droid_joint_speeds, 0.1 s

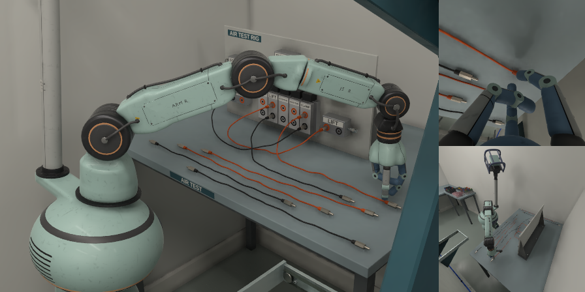R joints 41 57 46 5 69 46, 494 -460 38, 0 -4 -100, 2 -100 4, 26, tips 0 28 102, 15 9 147, -15 9 147. Torso joints 249. Base. Camera -644 -1115 778, 59 68 -43, 74 -67 -4

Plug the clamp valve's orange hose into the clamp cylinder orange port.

[-0.02, 0.06, 0.01, 0.00, -0.07, 0.01, 0.82, 0.000, 0.000, 0.000, 0.000, 0.000, 0.000, 0.000, 0.000, 0.000, 0.000, 0.000, 0.000, 0.00]
